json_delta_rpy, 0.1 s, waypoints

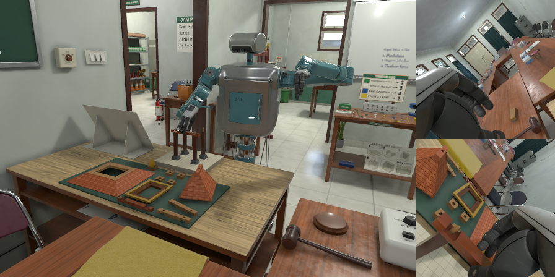R 517 -236 193, 7 -19 -98, 98 -18 10, 24, tips 14 28 124, 21 66 125, 4 67 125. L 547 296 426, 50 0 -86, -86 0 -50, 34, tips 15 -22 125, 21 -71 126, 4 -71 125. Base. Camera 1822 288 592, -91 -28 -30, -30 95 2

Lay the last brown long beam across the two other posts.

{"right": {"position": {"x": -0.3, "y": -0.1, "z": -0.9}, "grip": 0.28, "thumb": {"thumb_x": 0.1, "thumb_y": -1.7, "thumb_z": 0.0}, "index": {"index_x": 0.0, "index_y": 1.2, "index_z": 0.0}, "middle": {"middle_x": 0.0, "middle_y": 0.4, "middle_z": 0.0}}, "left": {"position": {"x": 0.0, "y": 0.2, "z": 0.9}, "thumb": {"thumb_x": 0.3, "thumb_y": 0.3, "thumb_z": 0.0}, "index": {"index_x": 0.0, "index_y": -0.1, "index_z": 0.0}, "middle": {"middle_x": 0.0, "middle_y": -0.1, "middle_z": 0.0}}, "base": {"forward": -0.1, "left": -0.2, "turn_left": 0.0}}
